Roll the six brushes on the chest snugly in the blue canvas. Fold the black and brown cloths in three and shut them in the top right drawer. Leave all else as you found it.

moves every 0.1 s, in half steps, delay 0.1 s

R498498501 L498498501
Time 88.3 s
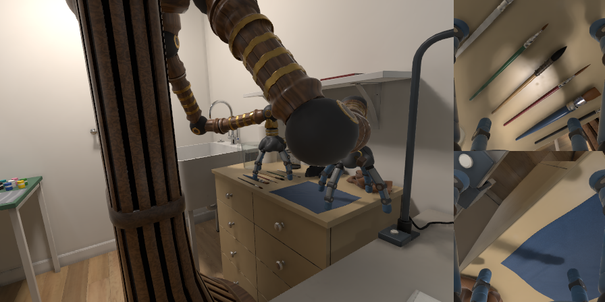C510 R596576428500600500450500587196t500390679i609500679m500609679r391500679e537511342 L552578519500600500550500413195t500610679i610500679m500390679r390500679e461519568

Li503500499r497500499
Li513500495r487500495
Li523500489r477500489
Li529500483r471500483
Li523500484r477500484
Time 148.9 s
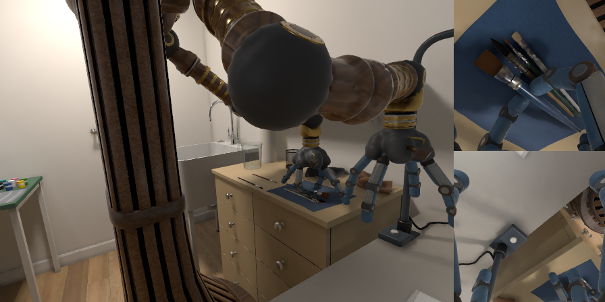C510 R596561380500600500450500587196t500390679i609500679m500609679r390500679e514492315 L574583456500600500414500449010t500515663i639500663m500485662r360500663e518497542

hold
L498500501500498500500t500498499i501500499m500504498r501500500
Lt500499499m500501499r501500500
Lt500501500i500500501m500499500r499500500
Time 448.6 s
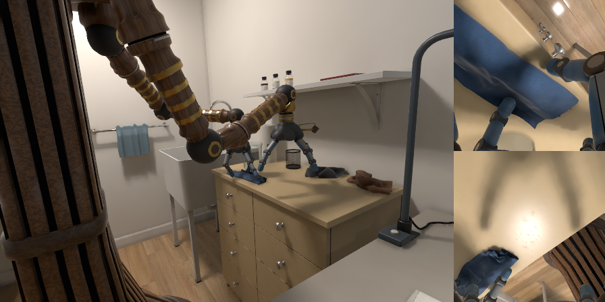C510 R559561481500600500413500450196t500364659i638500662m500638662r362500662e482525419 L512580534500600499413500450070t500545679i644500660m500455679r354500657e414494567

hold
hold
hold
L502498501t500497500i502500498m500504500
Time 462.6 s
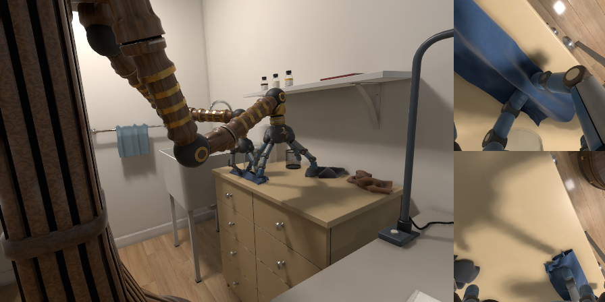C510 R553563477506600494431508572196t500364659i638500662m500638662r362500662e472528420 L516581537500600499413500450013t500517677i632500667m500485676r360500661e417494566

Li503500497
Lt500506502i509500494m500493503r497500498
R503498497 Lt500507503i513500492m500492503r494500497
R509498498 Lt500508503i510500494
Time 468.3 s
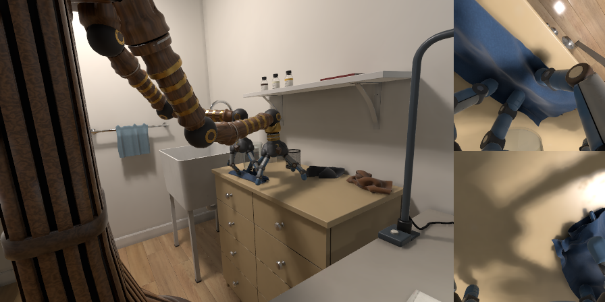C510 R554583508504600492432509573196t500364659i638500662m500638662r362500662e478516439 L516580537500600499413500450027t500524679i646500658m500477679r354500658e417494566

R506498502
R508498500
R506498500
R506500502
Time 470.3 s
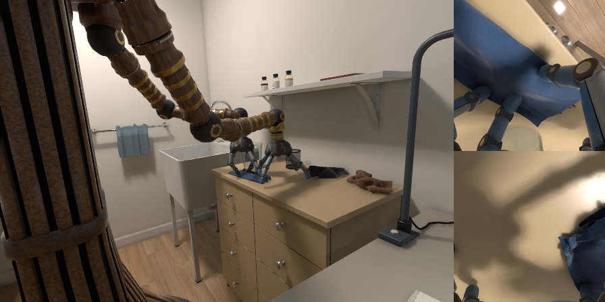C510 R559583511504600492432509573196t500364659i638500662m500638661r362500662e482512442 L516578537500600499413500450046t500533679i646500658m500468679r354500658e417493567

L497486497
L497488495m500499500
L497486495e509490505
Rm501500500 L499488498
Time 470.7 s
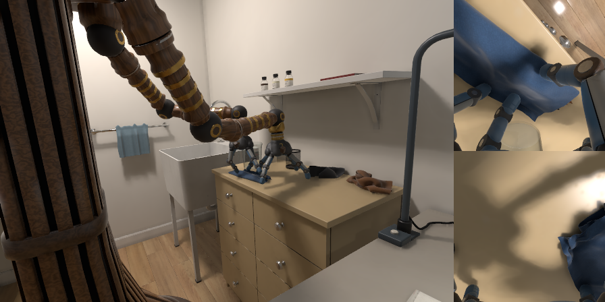C510 R559583511504600492432509573196t500364659i638500662m500638662r362500662e482512442 L516576536500600500413500450048t500534679i646500658m500466679r354500658e417492568

L499492498
R501498498 L499494498
hold
R503500497m499500500
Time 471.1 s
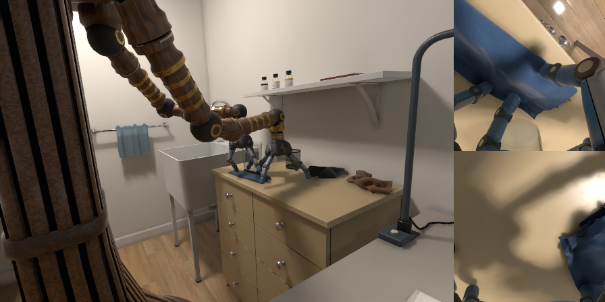C510 R559583511504600492432509573196t500364659i638500662m501638661r362500662e482512442 L516575536500600499413500450048t500534679i646500658m500466679r354500658e417492568

R503500497500502500500
R502498499
R502498499501502498500
R502498499501502498500
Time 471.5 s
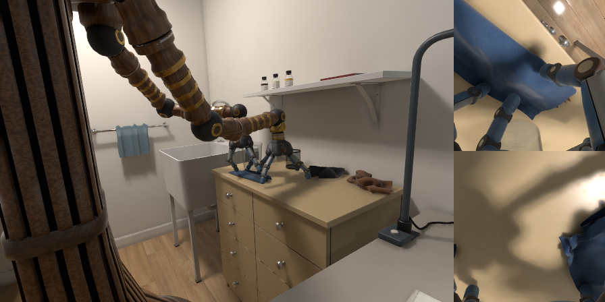C510 R560583511504600492433509574196t500364659i638500662m500639661r362500662e482511442 L516575536500600499413500450048t500534679i646500658m500466679r354500658e417492568

R502498499
R502498499500502500500
R502498499
R502498499
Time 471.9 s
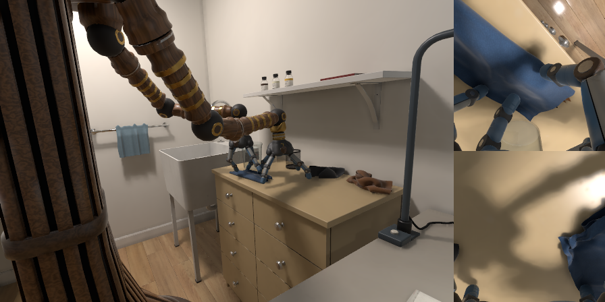C510 R561583511504600492434508575196t500364659i638500662m500638661r362500662e483511443 L516575536500600499413500450048t500534679i646500658m500466679r354500658e417492568

R502498499500502500500
hold
hold
hold
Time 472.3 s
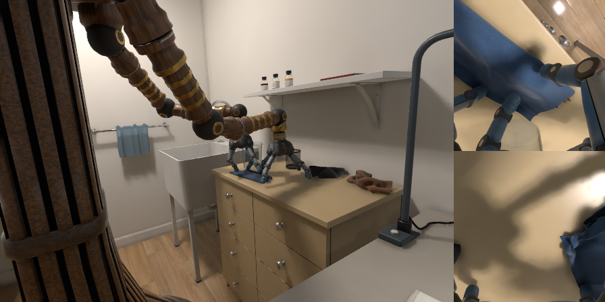C510 R561583511504600492435509575196t500364659i638500662m500638661r362500662e484510443 L516575536500600499413500450048t500534679i646500658m500466679r354500658e417492568

hold
R501492498 Lt500505500m500495500
R501486496 Lt500511500m500489500
R502480494
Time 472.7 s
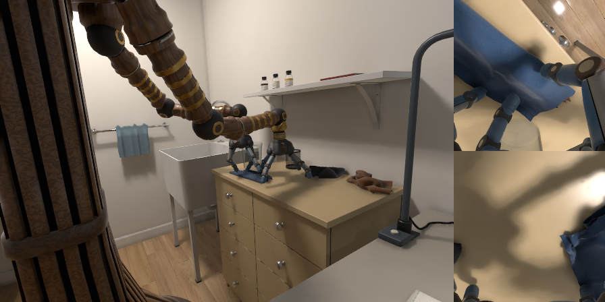C510 R562581511504600492435509575196t500364659i638500662m500638661r362500662e484510443 L516575536500600499413500450062t500541679i646500658m500460679r354500658e417492568

R500478492
R503474490
R503472488e500494508
R505470485
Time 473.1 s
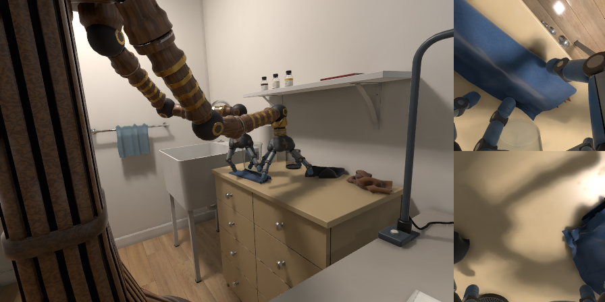C510 R562576509504600493434508575196t500364659i638500662m500638661r362500662e483511443 L516575536500600499413500450070t500545679i646500658m500455679r354500658e417492568

R506468481500502500500
R508468471
R510470467500502500500
R509472463500502500500
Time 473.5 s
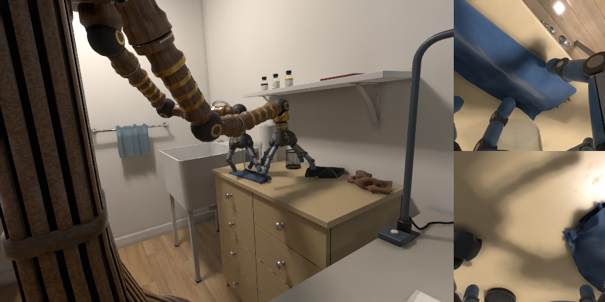C510 R564570505504600493435508576196t500364659i638500662m500638661r362500662e482512441 L516575536500600499413500450070t500545679i646500658m500455679r354500658e417492568

R507472460500502500500 L499498496
R506476460500502500500
R506482460498504499500 L502496494
R507486460 L502496494
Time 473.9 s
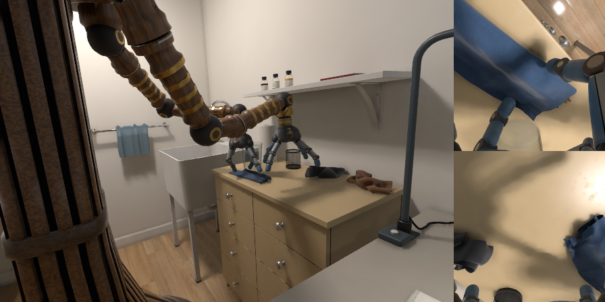C510 R566564495505600493437509577196t500364659i638500662m500638661r362500662e482515438 L516574536500600499413500450070t500545679i646500658m500455679r354500658e417492568

R508490459499502502500 L502496494
R506492458 L500496494
R504492459500502500500 L500496492
R502494459 L500496492
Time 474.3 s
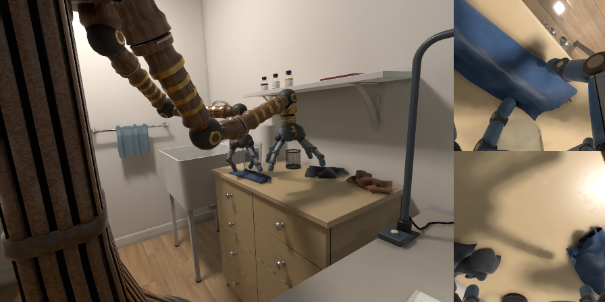C510 R567563488504600493438508578196t500364659i638500662m500638661r362500662e482518434 L516574535500600499413500450070t500545679i646500658m500455679r354500658e418492568

R502494457500504500500 L502496494
R502494457 L502496494
R500496456e495508488 L502496494
R500496456498502499500 L500496492
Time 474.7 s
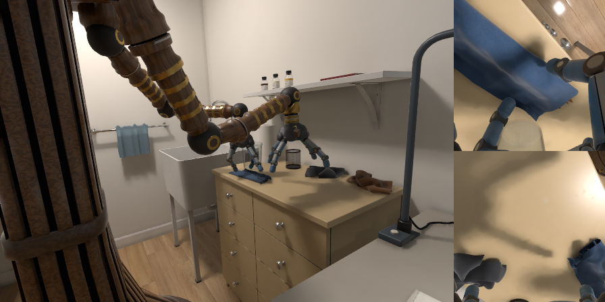C510 R568562479504600493439508579196t500364659i638500662m500638661r362500662e480521429 L517574534500600499413500450070t500545679i646500658m500455679r354500658e418492568

R500496458 L500496494
R497498460500502500500 L502496494
R499498462 L502496494
R499498468500502500500 L500496494
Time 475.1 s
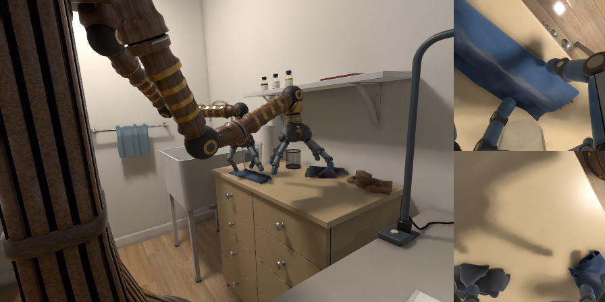C510 R568562471505600493441509580196t500364659i638500662m500638661r362500662e479524425 L517573533500600499413500450070t500545679i646500658m500455679r354500658e419492568

R498500472 L500498494
R499498477
R499498481 L501498496
hold
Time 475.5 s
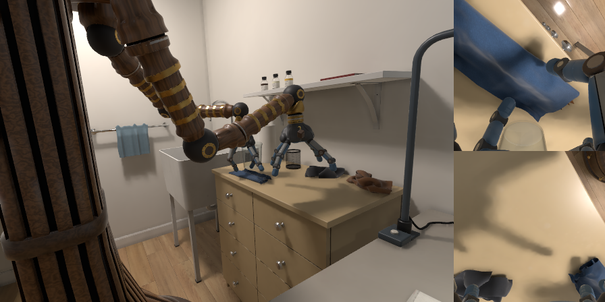C510 R568562466505600493441509580196t500364659i638500662m500638661r362500662e478525422 L518573533500600499413500450070t500545679i646500658m500455679r354500658e419492567

hold
hold
L499500498
L499504498
R499498498500502500500 L499508498
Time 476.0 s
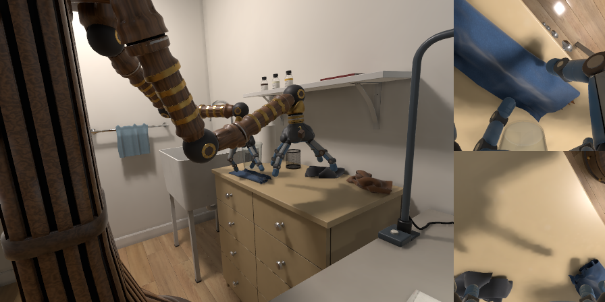C510 R568562466505600493441509580196t500364659i638500662m500638661r362500662e478525422 L518573533500600499413500450070t500545679i646500658m500455679r354500658e419492567

L499510498
L499512498
L499514498
L499514496
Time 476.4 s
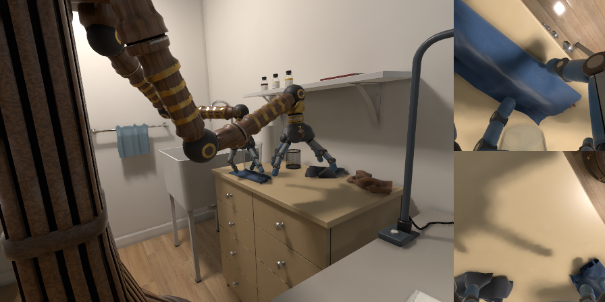C510 R568562466505600492442509581196t500364659i638500662m500638661r362500662e478525422 L517576533500600499413500450070t500545679i646500658m500455679r354500658e419493566

L499512496
L501512498
L500510500
L499508498
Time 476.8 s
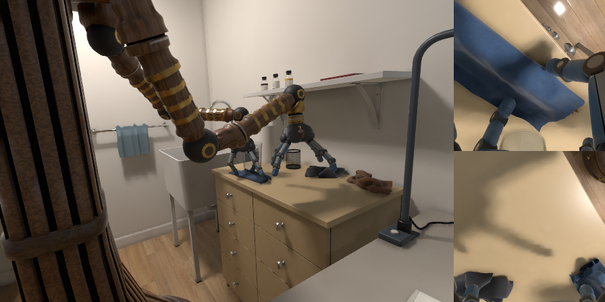C510 R568561466505600492442509581196t500364659i638500662m500638661r362500662e478525422 L518579533500600499413500450070t500545679i646500658m500455679r354500658e419494565

L499506498
hold
hold
hold
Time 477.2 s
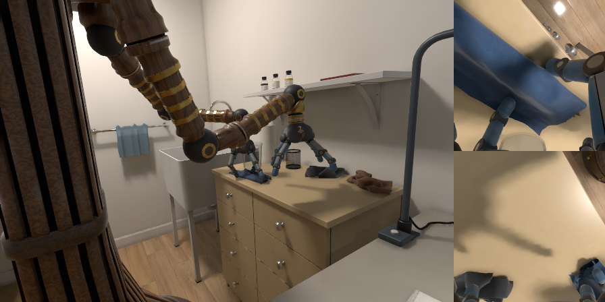C510 R568562466505600492442509581196t500364659i638500662m500638661r362500662e478525422 L518581533500600499413500450069t500544679i646500658m500455679r354500658e419495565

Lt500495500m500505500
Lt500489500m500511500
Lt500488500m500512500
Lt500488500m500512500
Lt500488500m500512500
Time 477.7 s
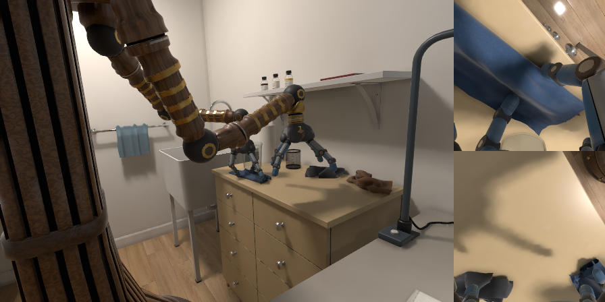C510 R568562466505600492442509581196t500364659i638500662m500638661r362500662e478525422 L518581533500600499413500450042t500530679i646500658m500468679r354500658e419495565

Lt500488500m500512500
Lt500488500m500513500
Lt500489500m500513500
Lt500496498m500507497r501500501
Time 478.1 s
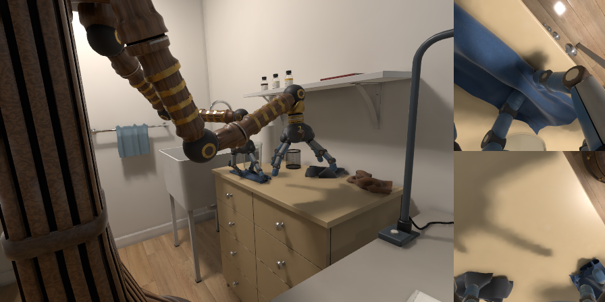C510 R568561466505600492442509581196t500364659i638500662m500638661r362500662e478525422 L518580533500600499413500450020t500518680i646500658m500479681r354500658e419495565

Lt500492496i497500503m500512494r503500503
Lt500493497i494500505m500512494r506500505
Lt500491497i492500506m500511495r507500506
Lt500494498i493500506m500508497r506500505
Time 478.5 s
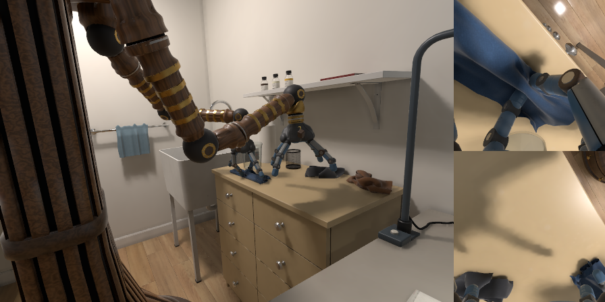C510 R568562466505600492442509581196t500364659i638500662m500638661r362500662e478525422 L518580533501600500413500450010t500515679i640500663m500485678r359500662e419495565

Li493500505r505500504
Li494500504r502500502
Li498500501
Li498500501r499500499
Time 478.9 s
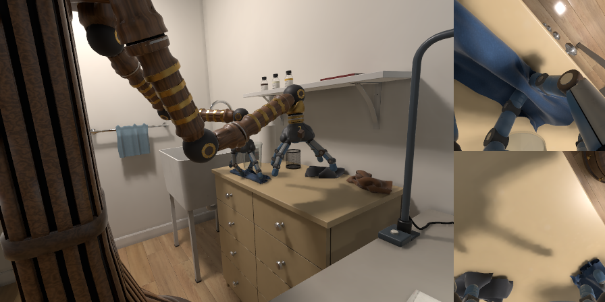C510 R568562466505600492442509581196t500364659i638500662m500638661r362500662e478525422 L518580533501600500413500450010t500515679i633500668m500484679r363500665e419495565

L499506498
hold
hold
hold
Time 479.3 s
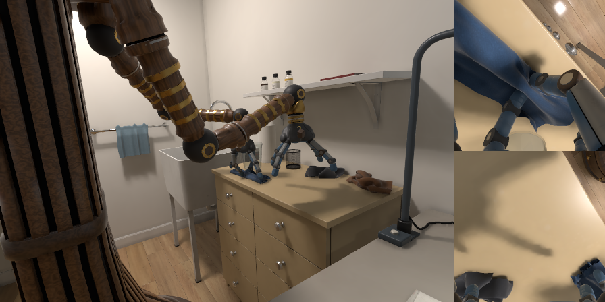C510 R568562466505600492442509581196t500364659i638500662m500638661r362500662e478525422 L518580533501600500413500450010t500515679i632500668m500484679r366500667e419495565

hold
hold
L497506497
hold
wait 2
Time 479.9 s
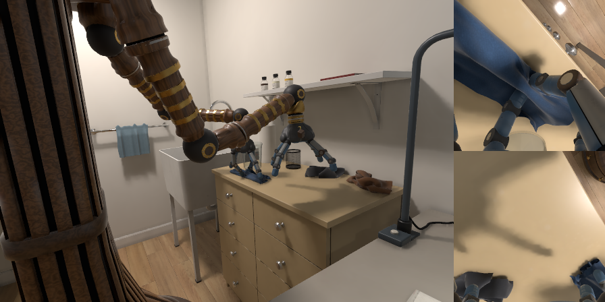C510 R568561466505600492442509581196t500364659i638500662m500638661r362500662e478525422 L518580533501600500413500450011t500515679i632500668m500484679r366500667e419495565

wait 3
Li502500498r497500498
hold
hold
Li502500498r498500498
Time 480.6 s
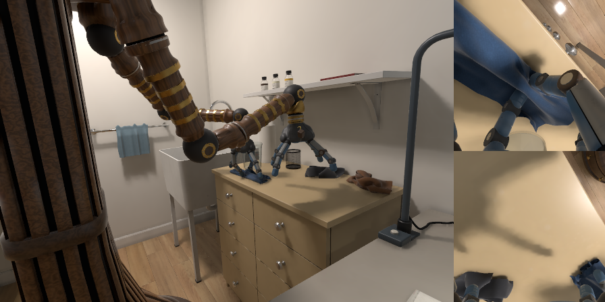C510 R568561466505600492442509581196t500364659i638500662m500638661r362500662e478525422 L518580533501600500413500450011t500515679i634500666m500484679r363500665e419495565

Li502500498r498500498
Li502500498
Li502500498r498500498
Li502500498r498500498
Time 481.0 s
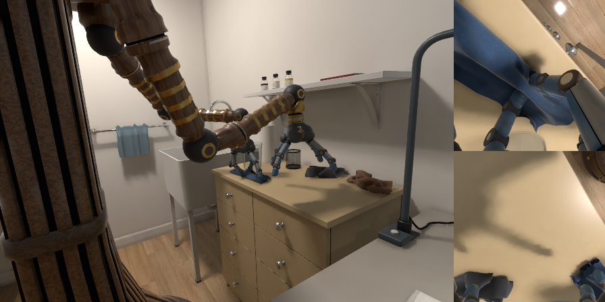C510 R568561466505600492442509581196t500364659i638500662m500638661r362500662e478525422 L518580533501600500413500450011t500515679i636500664m500484679r361500663e419495565

Li503500497r498500498
Li504500497r498500498
Lr498500498
Lr498500498
Li501500499r498500498
Lr498500498
L499504498r498500498
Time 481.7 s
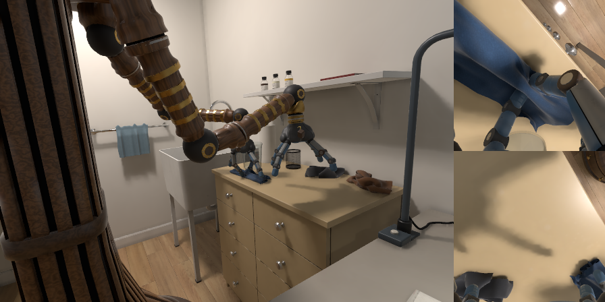C510 R568561466505600492442509581196t500364659i638500662m500638661r362500662e478525422 L518580533501600500413500450011t500515679i640500661m500484679r358500660e419495565

L499502498e510494501
L499500498
L499496498
L497494497
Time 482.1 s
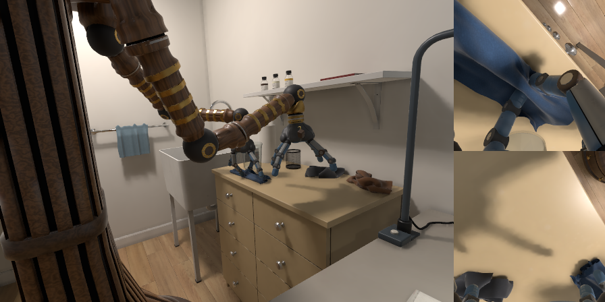C510 R568562466505600492442509581196t500364659i638500662m500638661r362500662e478525422 L518580533500600500413500450010t500514679i640500660m500484679r357500659e419494566

L497492497
L499490498
L499488498
L499488498
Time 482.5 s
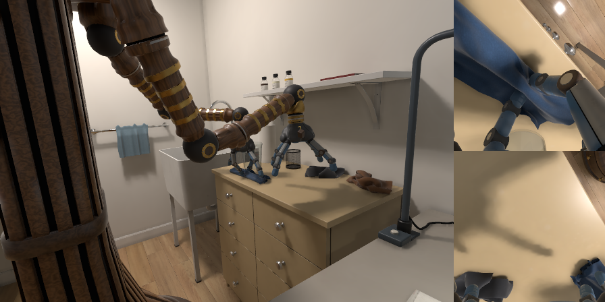C510 R568561466505600492442509581196t500364659i638500662m500638661r362500662e478525422 L517578532500600500413500450010t500514679i640500660m500484679r356500659e419493566

L499490498
L499490498
L499490498
L499490498
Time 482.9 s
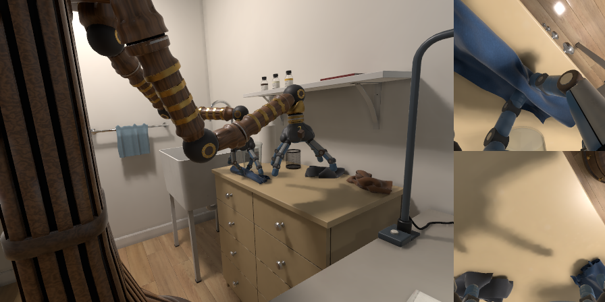C510 R568561466505600492442509581196t500364659i638500662m500638661r362500662e478525422 L517576532500600500413500450010t500514679i640500660m500484679r356500659e419493567

L499490498
L499490498
L499492498
hold
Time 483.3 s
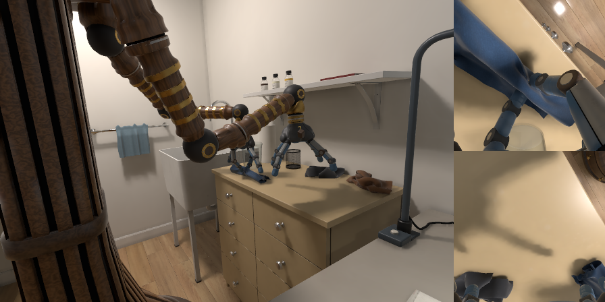C510 R568561466505600492442509581196t500364659i638500662m500638661r362500662e478525422 L517575532500600499413500450010t500514679i640500660m500485679r356500659e419492567

L501496498
hold
L499498498
hold
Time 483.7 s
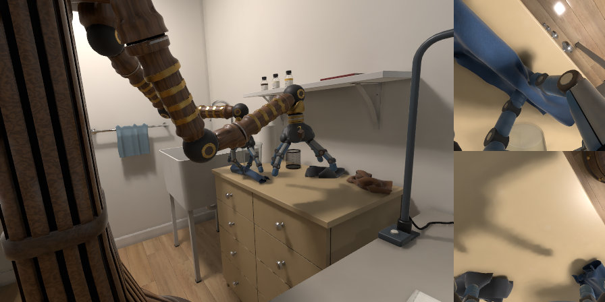C510 R568561466505600492442509581196t500364659i638500662m500638661r362500662e478525422 L517574532500600499413500450010t500514679i640500660m500485679r356500659e419492567

hold
hold
hold
hold
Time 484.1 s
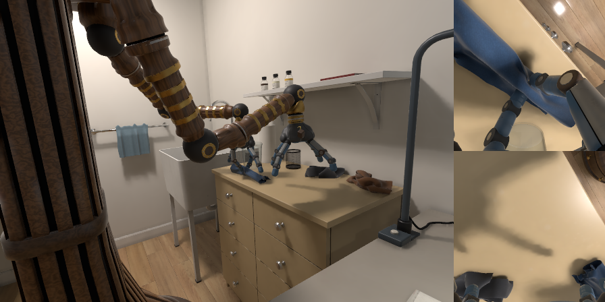C510 R568561466505600492442509581196t500364659i638500662m500638661r362500662e478525422 L517574532500600499413500450010t500514679i640500660m500485679r356500659e419492567

hold
hold
hold
hold
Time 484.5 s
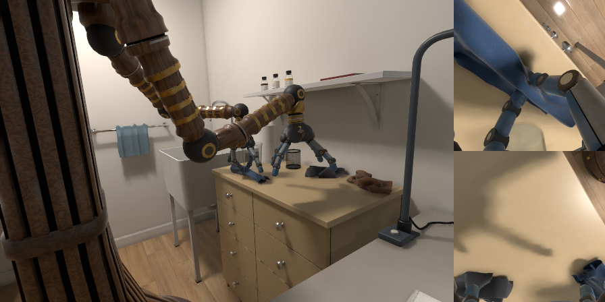C510 R568561466505600492442509581196t500364659i638500662m500638661r362500662e478525422 L517574532500600499413500450010t500514679i640500660m500485679r356500659e419492567

hold
hold
hold
hold
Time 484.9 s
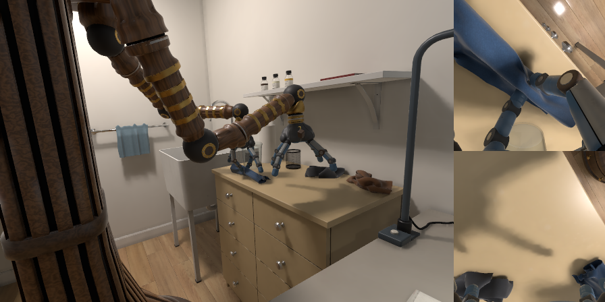C510 R568562466505600492442509581196t500364659i638500662m500638661r362500662e478525422 L517574532500600499413500450010t500514679i640500660m500485679r356500659e419492567

hold
hold
hold
hold
